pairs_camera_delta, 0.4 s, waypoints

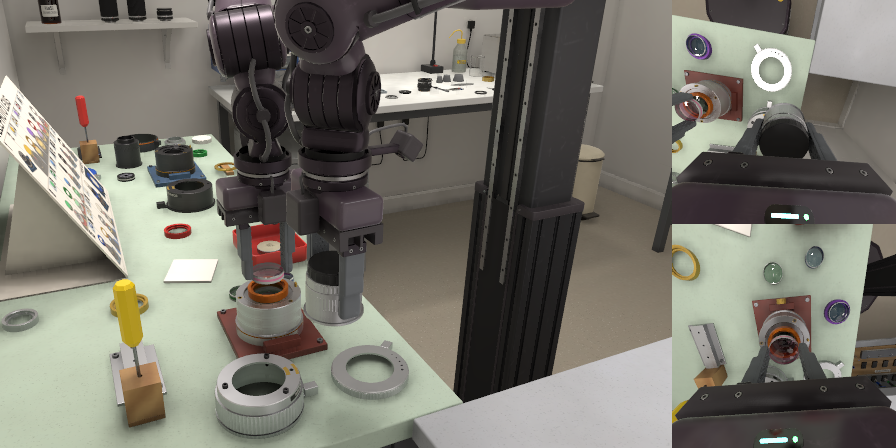R -90 54 783, -1 91 40, 92 -15 37, 42. L -3 69 624, -1 92 40, 46 36 -81, 58. Base. Camera 471, 1 -92 -40

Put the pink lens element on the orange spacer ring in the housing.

R: position x=+0 y=+3 z=+2 rotation rx=-0.1 ry=+0.0 rz=+0.1 grip=-8 | L: position x=+0 y=+0 z=+0 grip=-18 | base forward=+0 left=+0 turn_left=+0.0
